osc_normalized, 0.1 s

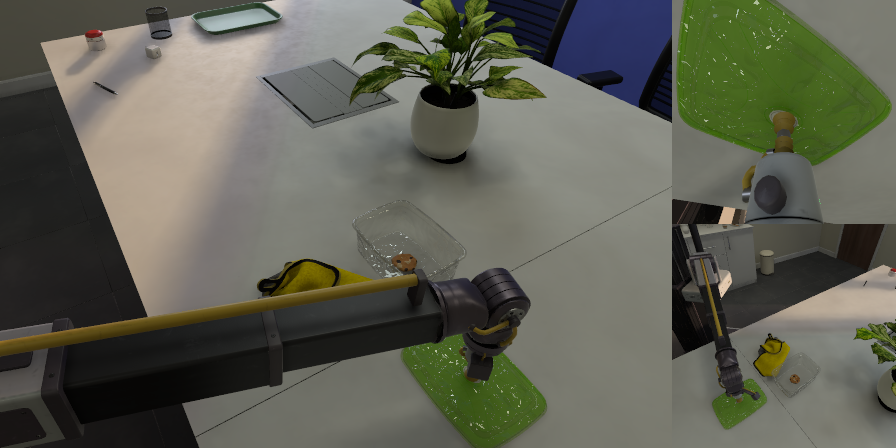R 480 -749 12, 0 0 -100, 0 -100 0, 0. Camera 3 -640 726, 73 18 -66, 24 -97 0

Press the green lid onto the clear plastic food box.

[0.000, 0.000, 0.000, 0.000, 0.000, 0.000, 1.00]
